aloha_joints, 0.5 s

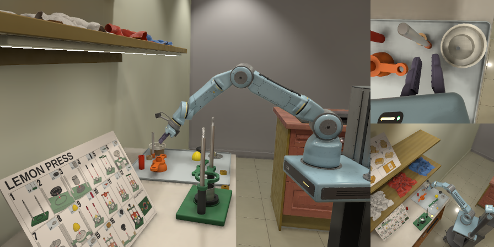R joints 18 56 -9 75 58 28 96, 763 -239 93, 64 2 -77, 3 -100 -1, 19. Torso joints 595. Base. Camera 733 1178 495, -6 -97 -22, -100 6 1
[0.314, 0.980, -0.155, 1.306, 1.010, 0.483, 1.671, 0.27, 0.595, 0.000, 0.000, 0.000]

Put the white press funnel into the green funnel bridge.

[0.329, 0.997, -0.150, 1.285, 1.016, 0.487, 1.662, 0.27, 0.595, 0.000, 0.000, 0.000]
